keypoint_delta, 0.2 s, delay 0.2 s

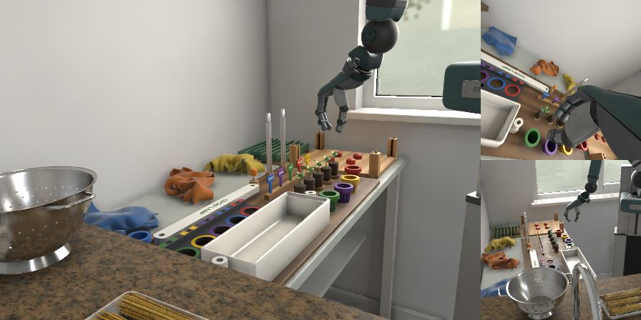R 220 177 956, 0 100 0, -57 0 82, 26, tips 15 26 124, 21 67 125, 4 68 125. Base. Camera 427, -1 26 97, 100 4 0

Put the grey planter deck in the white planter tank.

R500500501t500501500i500500500m500500500 B506500525
